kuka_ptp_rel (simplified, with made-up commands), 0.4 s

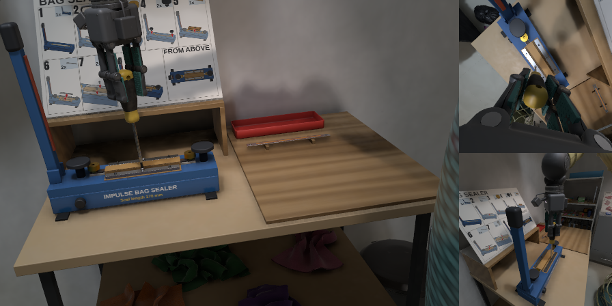R joints 137 10 40 89 -37 -67 43, 778 -2 241, 0 -2 -100, 1 -100 2, 31. Torso joints 534. Base. Camera 80 422 435, 66 -64 -40, -72 -69 -7

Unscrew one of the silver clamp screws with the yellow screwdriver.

PTP_REL {A1 -5.31, A2 5.07, A3 9.36, A4 0.01, A5 -9.96, A6 -5.35, A7 -42.90}
GRIP(0.0)
SET_torso({t1 -1.2})
